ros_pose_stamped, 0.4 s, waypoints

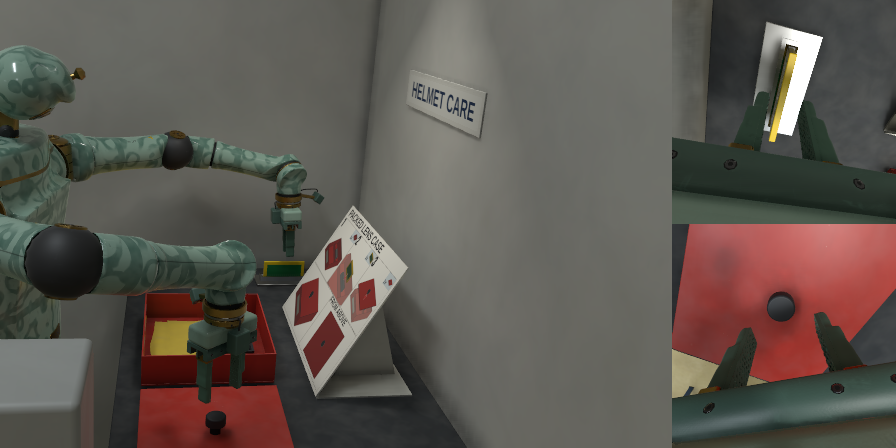R 485 -247 96, 0 0 -100, 67 74 0, 58. L 610 493 90, 7 2 -100, 18 -98 0, 30. Base. Camera 531 -1320 704, 10 95 -28, 99 -8 9
right_pose: {position: {x: 0.4848, y: -0.2465, z: 0.0960}, orientation: {x: 0.360, y: 0.933, z: 0.000, w: 0.001}}
right_gripper: {position: 0.0583}
left_pose: {position: {x: 0.6099, y: 0.4929, z: 0.0904}, orientation: {x: -0.995, y: -0.090, z: -0.036, w: 0.005}}
left_gripper: {position: 0.0302}
base: {forward: 0.0000, left: 0.0000, turn_left: 0.000}

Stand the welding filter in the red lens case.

right_pose: {position: {x: 0.4849, y: -0.2465, z: 0.0960}, orientation: {x: 0.360, y: 0.933, z: 0.000, w: 0.000}}
left_pose: {position: {x: 0.6127, y: 0.4938, z: 0.0491}, orientation: {x: -0.995, y: -0.094, z: -0.036, w: 0.005}}
base: {forward: 0.0001, left: 0.0000, turn_left: 0.000}
